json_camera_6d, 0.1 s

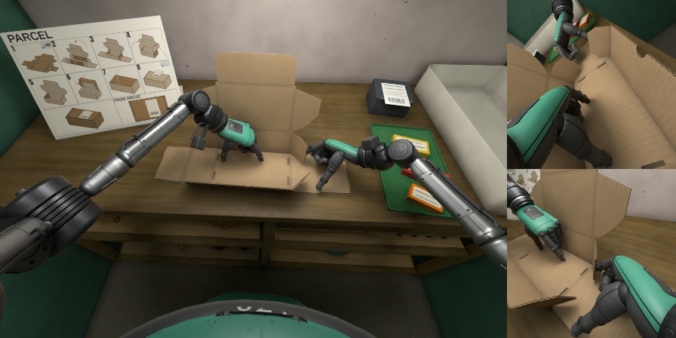R 159 -2 629, -64 59 50, -29 -78 55, 72, tips 15 -12 123, 15 106 123, 6 44 74, -10 40 66, -22 39 59. L -31 -31 670, 2 57 82, -100 1 1, 69, tips 16 12 122, 15 -101 125, 6 -44 75, -10 -40 66, -21 -39 60. Base. Head 3 50. Camera 541, 0 -58 -81
{"right": {"position": [0.159, -0.002, 0.629], "rotation": [-0.714, -0.203, -0.670, -0.292, -0.784, 0.548], "gripper": 0.072, "thumb": [0.015, -0.012, 0.123], "index": [0.015, 0.106, 0.123], "middle": [0.006, 0.044, 0.074], "ring": [-0.010, 0.040, 0.066], "little": [-0.022, 0.039, 0.059]}, "left": {"position": [-0.031, -0.031, 0.670], "rotation": [0.000, 0.824, -0.567, -1.000, 0.009, 0.013], "gripper": 0.069, "thumb": [0.016, 0.012, 0.122], "index": [0.015, -0.101, 0.125], "middle": [0.006, -0.044, 0.075], "ring": [-0.010, -0.040, 0.066], "little": [-0.021, -0.039, 0.060]}, "base": [0.000, 0.000, 0.000], "head": [0.056, 0.879]}

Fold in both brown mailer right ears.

{"right": {"position": [0.146, 0.006, 0.627], "rotation": [-0.738, -0.293, -0.608, -0.153, -0.805, 0.573], "gripper": 0.072, "thumb": [0.015, -0.013, 0.123], "index": [0.016, 0.107, 0.123], "middle": [0.006, 0.044, 0.073], "ring": [-0.010, 0.040, 0.066], "little": [-0.021, 0.039, 0.059]}, "left": {"position": [-0.034, -0.024, 0.680], "rotation": [0.014, 0.821, -0.571, -1.000, 0.012, -0.008], "gripper": 0.054, "thumb": [0.020, 0.008, 0.123], "index": [0.014, -0.091, 0.127], "middle": [0.006, -0.044, 0.075], "ring": [-0.010, -0.040, 0.067], "little": [-0.021, -0.039, 0.060]}, "base": [0.000, 0.000, 0.000], "head": [0.056, 0.879]}
